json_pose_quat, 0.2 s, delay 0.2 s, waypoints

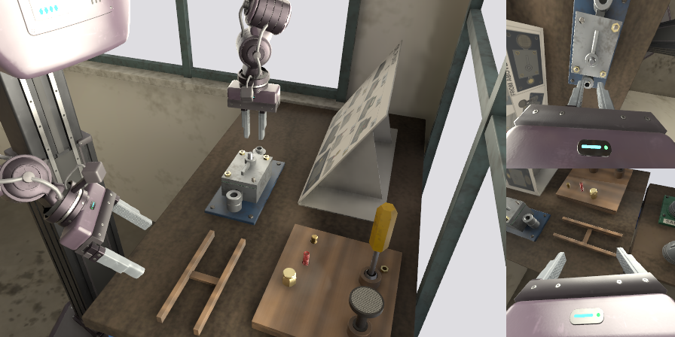R 323 -116 938, 53 44 -73, 64 -77 0, 98. L 277 288 940, 0 1 -100, -93 -36 -1, 25. Base. Camera 762 -405 1463, -46 66 -60, 82 58 0
{"right": {"position": [0.323, -0.116, 0.938], "rotation": [0.127, -0.873, -0.318, -0.348], "gripper": 0.098}, "left": {"position": [0.277, 0.288, 0.940], "rotation": [0.006, -0.824, 0.567, 0.002], "gripper": 0.025}, "base": [0.000, 0.000, 0.000]}

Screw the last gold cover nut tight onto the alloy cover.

{"right": {"position": [0.330, -0.108, 0.937], "rotation": [0.126, -0.874, -0.318, -0.345]}, "left": {"position": [0.283, 0.296, 0.936], "rotation": [0.003, -0.824, 0.566, 0.002]}, "base": [0.064, 0.064, 0.000]}
